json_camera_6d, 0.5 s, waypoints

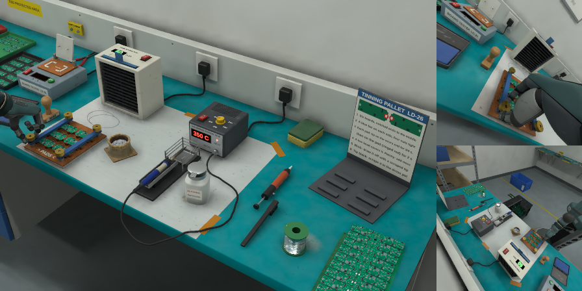R -518 -26 1492, 0 80 60, 73 -41 55, 9, tips 13 29 124, 17 62 125, 7 45 71. Base. Camera 917, 0 -80 -60
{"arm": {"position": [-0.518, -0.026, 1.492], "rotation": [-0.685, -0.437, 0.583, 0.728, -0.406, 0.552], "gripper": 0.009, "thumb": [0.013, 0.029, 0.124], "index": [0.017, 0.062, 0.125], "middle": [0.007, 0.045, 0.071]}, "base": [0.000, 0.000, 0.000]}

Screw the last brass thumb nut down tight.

{"arm": {"position": [-0.518, -0.026, 1.492], "rotation": [-0.685, -0.438, 0.582, 0.728, -0.406, 0.552], "gripper": 0.016, "thumb": [0.007, 0.025, 0.124], "index": [0.023, 0.067, 0.125], "middle": [0.007, 0.045, 0.071]}, "base": [0.000, 0.000, 0.000]}
